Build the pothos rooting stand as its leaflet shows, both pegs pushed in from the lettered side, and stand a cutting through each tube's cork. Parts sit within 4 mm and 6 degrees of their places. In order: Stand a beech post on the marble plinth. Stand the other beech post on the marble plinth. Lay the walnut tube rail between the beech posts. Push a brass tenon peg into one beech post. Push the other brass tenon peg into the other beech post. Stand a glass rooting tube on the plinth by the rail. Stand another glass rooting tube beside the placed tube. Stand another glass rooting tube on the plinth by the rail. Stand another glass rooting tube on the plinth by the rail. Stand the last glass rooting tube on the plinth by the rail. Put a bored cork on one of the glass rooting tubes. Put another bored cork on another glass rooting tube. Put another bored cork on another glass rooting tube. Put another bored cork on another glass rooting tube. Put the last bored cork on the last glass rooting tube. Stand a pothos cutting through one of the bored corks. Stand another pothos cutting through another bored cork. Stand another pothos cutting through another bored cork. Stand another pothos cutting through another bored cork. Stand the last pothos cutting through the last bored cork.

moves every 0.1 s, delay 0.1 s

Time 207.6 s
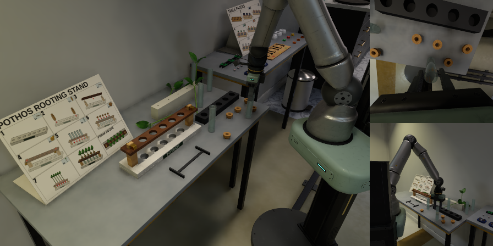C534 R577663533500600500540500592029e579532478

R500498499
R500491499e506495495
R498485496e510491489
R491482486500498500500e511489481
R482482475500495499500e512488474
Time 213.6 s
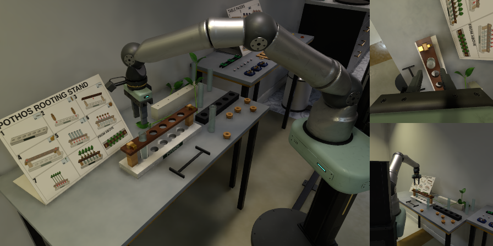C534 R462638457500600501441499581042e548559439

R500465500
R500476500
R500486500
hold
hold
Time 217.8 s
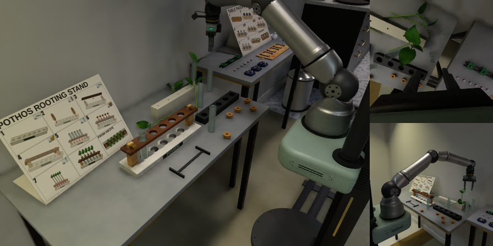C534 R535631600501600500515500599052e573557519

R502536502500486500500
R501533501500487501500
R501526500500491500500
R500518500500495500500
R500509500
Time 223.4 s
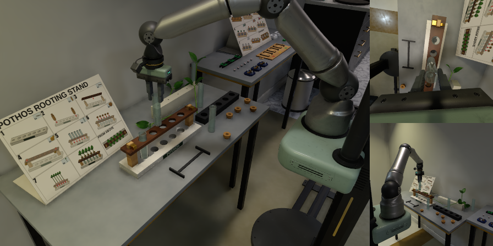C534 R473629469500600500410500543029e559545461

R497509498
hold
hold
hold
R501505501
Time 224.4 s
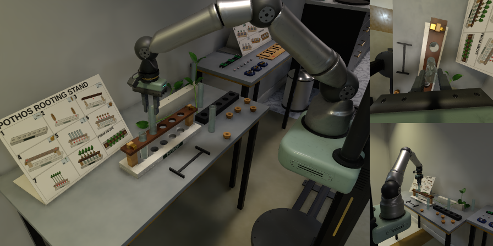C534 R470641467500600500409500541029e555550460

R500534500
R500529500
R500521500
R500515500
R501512500
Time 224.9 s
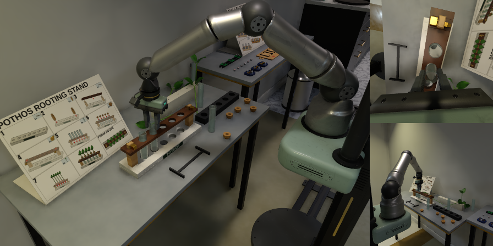C534 R470657467500600500409500541029e551556460

R500511500
R500506500
hold
hold
R500501500500500500513
hold
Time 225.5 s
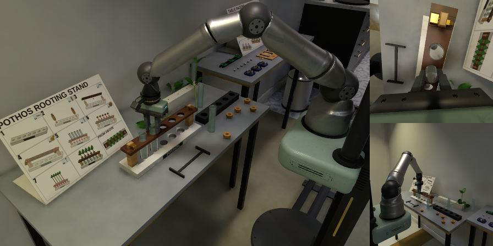C534 R471660467500600500409500541029e550557460

hold
hold
R500493500
R500482500
R499476504
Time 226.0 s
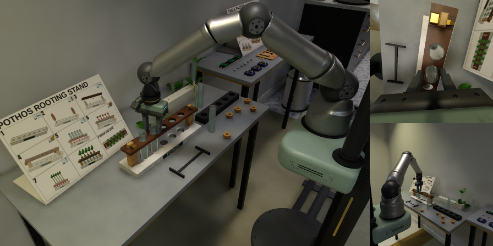C534 R471659467500600500409500541042e550557460

R498477510500499499500
R498477521501498499510
R499476533501497500500
R500474542501496500500
R502473546502496499500
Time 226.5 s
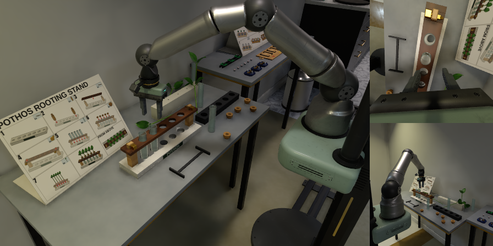C534 R470646476500600501407499538052e553553464

R504473546502496499500
R506474546502495499500
R507475547502495499500
R507475547502496499500
R509476547502496499500
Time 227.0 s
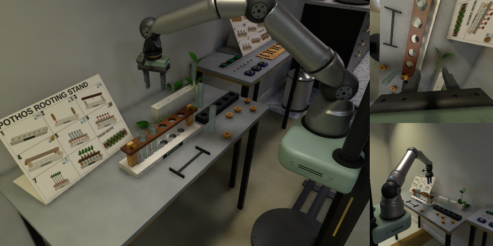C534 R473631502501600505404500529052e556550475

R510477547503495499500
R511478548503495500500
R512480548502496500500
R513481549502496499500
R514483549502496499500
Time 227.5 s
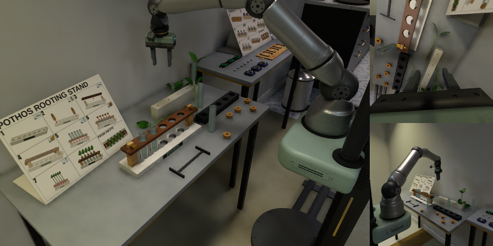C534 R479618529501600509402499521052e559549486

R515485549502496500500
R516486550502495500500
R516490550503495500500
R517494550503496499500
R519496550502496499500
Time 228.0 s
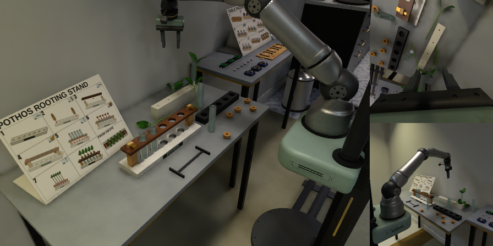C534 R487610557501599513401500512052e562553499

R519500550502495500500
R520505549502495500500
R521510548503496500500
R521516547503496500500
R521520544502495500500
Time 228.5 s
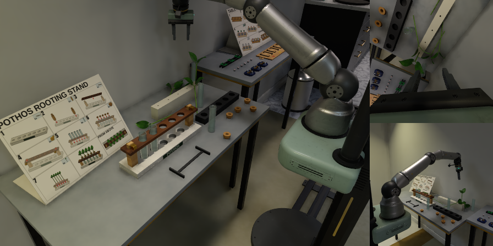C534 R499611585501598517400500503052e565561513

R520527541502495500500
R519533538503496500500
R517537533503496501500
R516540529502495501500
R514543525502495500500
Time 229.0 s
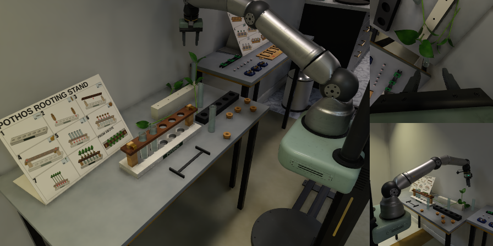C534 R510627607499598522400500495052e569570525

R511545521502497500500
R507540515502498500500
R504530510
R501517505
R500507502
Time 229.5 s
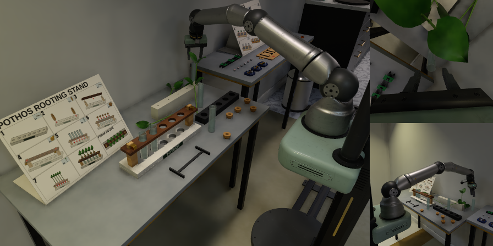C534 R516649617498597524401500489052e570579531

hold
hold
R499513502
R499524505
R499526506
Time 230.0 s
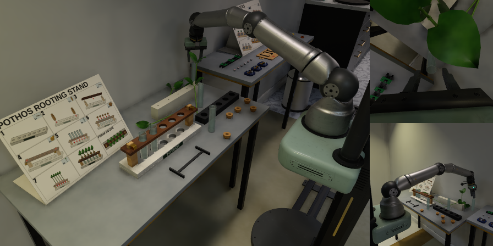C534 R515653618497597524401500489052e570581532

R500519505
R500511503
hold
hold
R500499500500500500460
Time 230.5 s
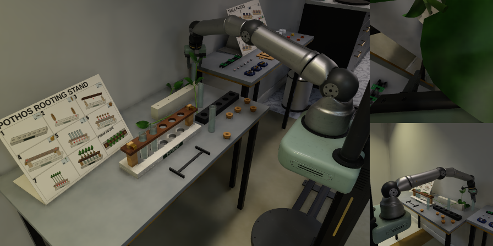C534 R515662620498597524401500489052e569588534

R500500500500500500460
R500500500500500500460
hold
R500499500
R501490500
R501479499
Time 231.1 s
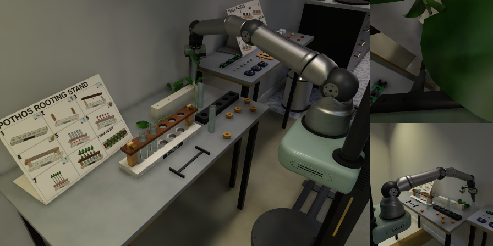C534 R515662620498597524401500489029e569588534

R505466496500499500500
R509457491499497500500
R514452486500496500500
R518453483500496500500
R520455478499496500500
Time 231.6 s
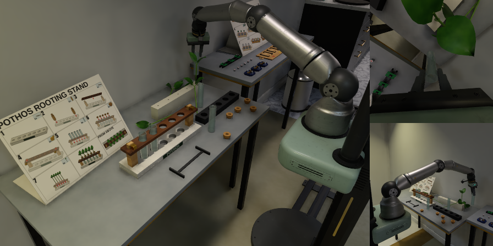C534 R519643616496597524401500485029e573571529

R521457475499495500500
R522461471500495500500
R523464468500495499500
R523468464499495499500
R522473461499494500500
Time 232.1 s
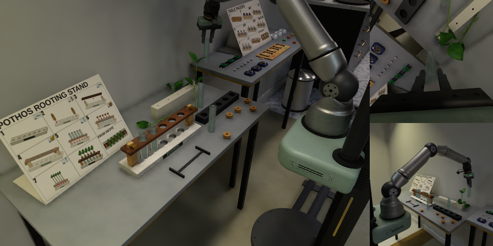C534 R531620601494597524403500476029e585544515

R518479457500493500500
R512483453500492499500
R498489451499491499500
R485494452499491500500
R476500452500491500500
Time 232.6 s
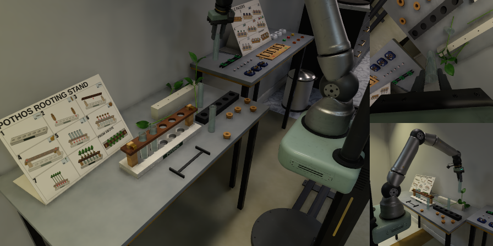C534 R538608577491597523407500462029e598527496

R473503453500490500500
R472506454499490500500
R472508454499490500500
R472509454500490500500
R473510454500490500500
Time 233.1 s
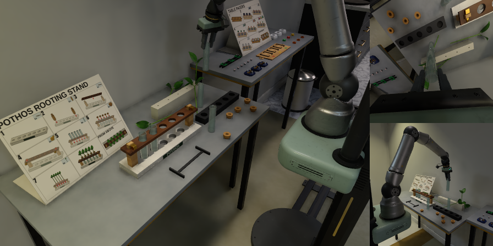C534 R523611551487597520416500446029e598524486

R473511455500489500500
R473511455500489500500
R473511455500490500500e491503496
R473511455500490500500
R473511455499490500500
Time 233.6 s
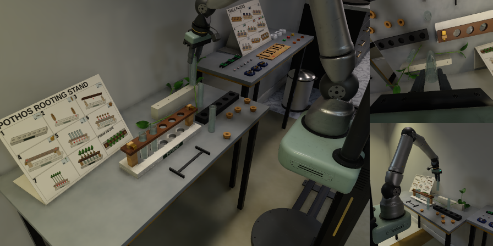C534 R508617525483597518429500430029e594524481

R473511454499489500500
R473510454500489500500
R473510454500490501500
R473510454500490501500
R473509455500490500500
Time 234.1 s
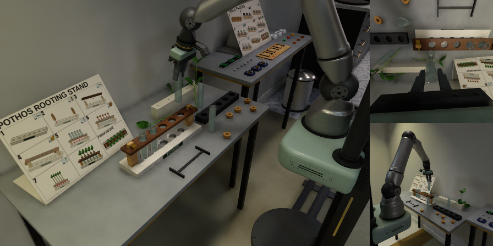C534 R493623499480597513444500417029e585527478

R474510457500490500500
R477513461500491500500
R485516475500494500500
R493517488
R499510497499499501500
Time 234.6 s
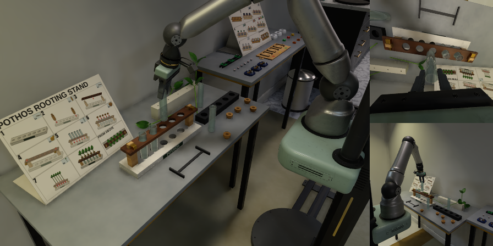C534 R480630478478597510459501409029e574534473

R500503499
R500499500500500500500
R500500500
hold
R500505501
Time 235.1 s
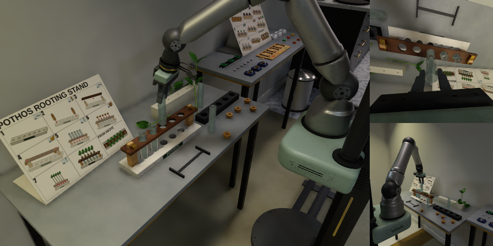C534 R479632477478597510460500408029e573534473

R499510501
R499514500
R500517500
R501526500
R500534500
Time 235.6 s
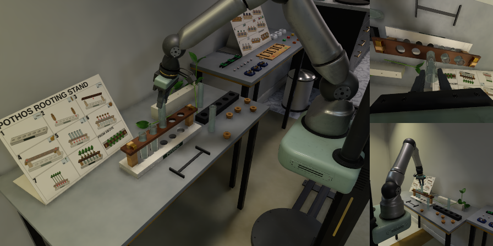C534 R479639477478597510460500408029e570536474

R500535500
R500530500
R500521501
R500515500
R500512499
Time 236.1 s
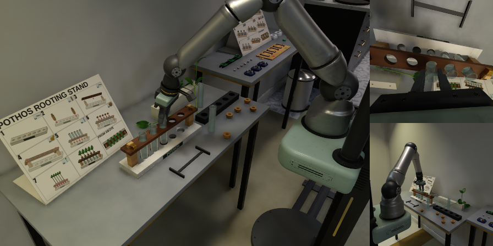C534 R479655478478597510460500408029e563542474

R500511500
R500506500
hold
hold
hold
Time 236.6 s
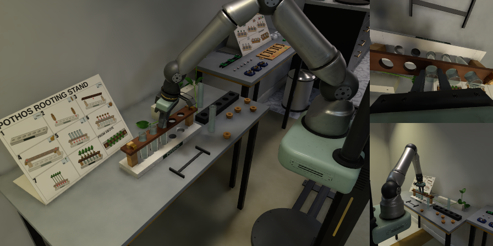C534 R479659477478597510460500408029e561544473

R500501500500500500513
hold
hold
hold
R502493500
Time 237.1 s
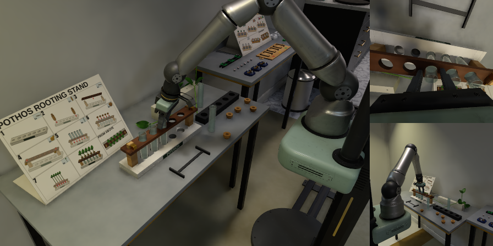C534 R479660477478597510460500408042e561544473

R504482499
R510476500500501499500
R518476504499504498500
R529481511498508497510
R540490519497512495500
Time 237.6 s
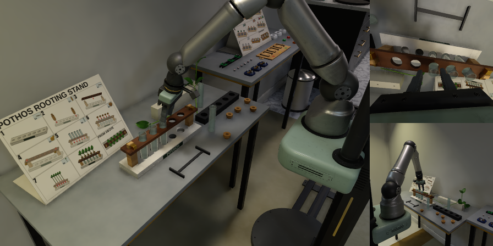C534 R484650478479597510457500410042e568538473

R545497525497514494500
R546501528496514494500
R546503528496514494500
R545504529496514494500
R544503529496514495500
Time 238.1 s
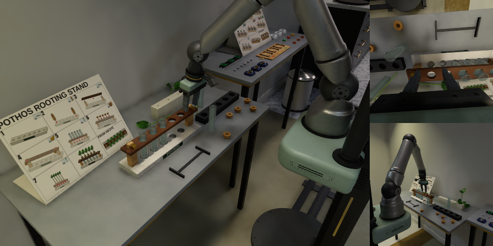C534 R508648491491599507436500423052e580530477

R543503528495513495500
R536504524496511496500
R524505517497508497500
R514505509
R505503504500501499500
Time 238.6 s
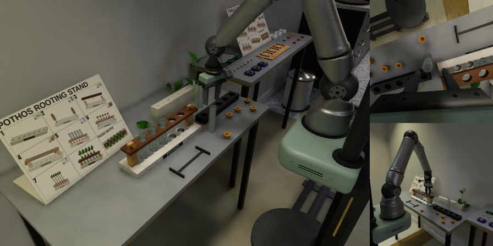C534 R529650505499600500420500440052e588527483

hold
hold
R500500500
R500504500
R500511500
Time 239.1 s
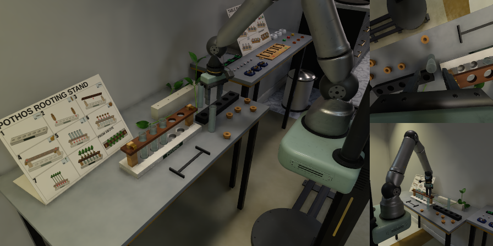C534 R530651506500600500420500440052e588527483

R500517500
R500521500
R501520500
R501514500
R500508500
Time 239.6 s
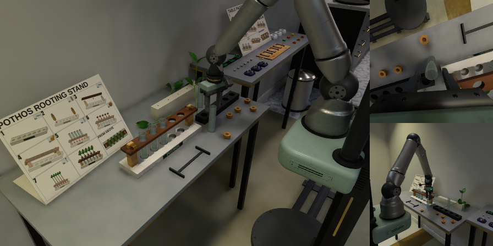C534 R530660506500600500420500440052e583531486

R500503500
hold
R500500500499501500460
R500500500499501500460
R500500500500500500460
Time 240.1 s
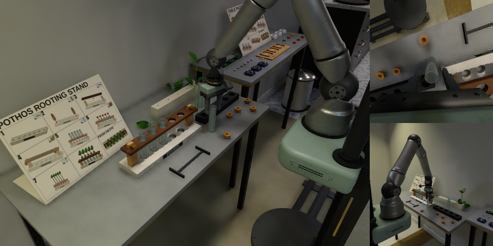C534 R530662506500600500419500441047e581532487

R500500500500499500490
R500498500500500500490
R500490500500500500490
R498481498
R492469492
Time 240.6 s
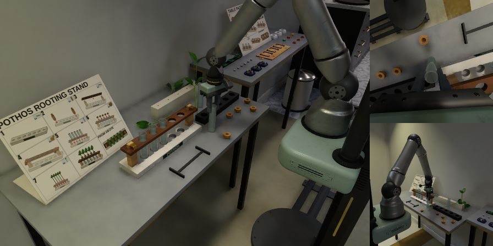C534 R530661506500600500420500441029e583531486

R485461486
R477459483
R471461482
R467464481
R464468481e492503497
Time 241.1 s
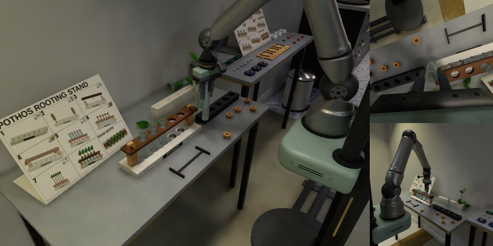C534 R520640498500600500420500441029e589526479

R459475482
R456481484
R454492486
R457503490
R469512495
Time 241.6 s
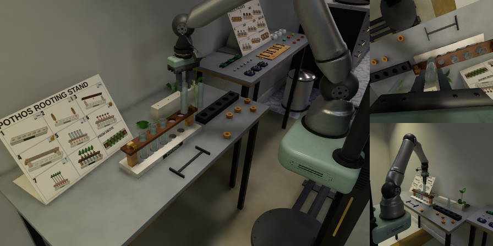C534 R497628489501600500420500441029e578531478

R483515498
R493509500
R498503500
hold
hold
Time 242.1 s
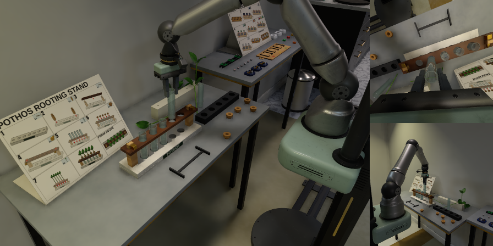C534 R488633488500600500420500441029e570538479

R501505501
R501510501
R500514501
R500517500
R500527500
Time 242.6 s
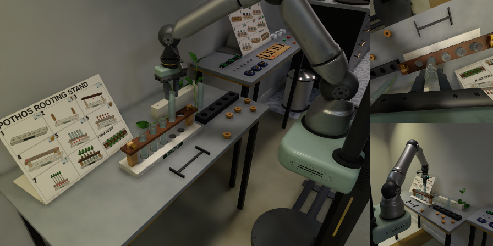C534 R488637488500600500420500441029e569539479

R500535500
R500534500
R500529500
R500522500
R500515500
